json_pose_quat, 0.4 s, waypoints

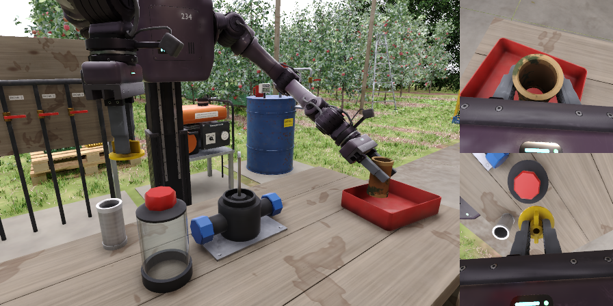R 597 -239 261, 0 0 -100, 90 -44 0, 17. L 640 389 105, 78 23 -58, 28 -96 0, 49. Base. Camera 1039 -282 362, -85 44 -28, 46 89 -2
{"right": {"position": [0.597, -0.239, 0.261], "rotation": [0.001, -0.847, -0.531, 0.001], "gripper": 0.017}, "left": {"position": [0.640, 0.389, 0.105], "rotation": [0.065, -0.881, -0.125, -0.451], "gripper": 0.049}, "base": [0.000, 0.000, 0.000]}

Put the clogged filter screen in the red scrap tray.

{"right": {"position": [0.596, -0.239, 0.261], "rotation": [0.001, -0.847, -0.531, 0.000], "gripper": 0.000}, "left": {"position": [0.638, 0.389, 0.070], "rotation": [0.066, -0.881, -0.125, -0.451], "gripper": 0.045}}
